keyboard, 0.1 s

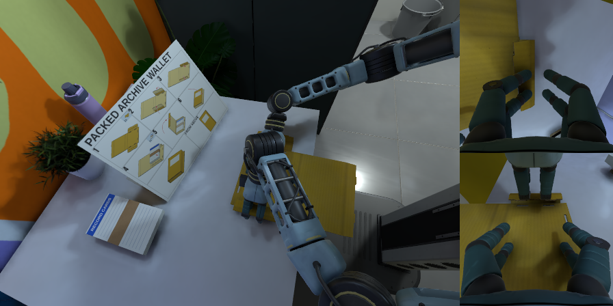R 32 615 263, -26 52 -81, -95 0 30, 80, tips 19 -48 131, 19 48 131, -19 48 131, -19 -48 131. L -5 601 140, -13 90 -42, -27 -44 -86, 17, tips 19 19 131, 19 -15 130, -19 -15 130, -19 18 131. Base. Camera 644, -11 87 48, 99 13 0

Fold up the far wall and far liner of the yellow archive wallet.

R> middle 0 -1 0 L> z5 middle 0 -2 1
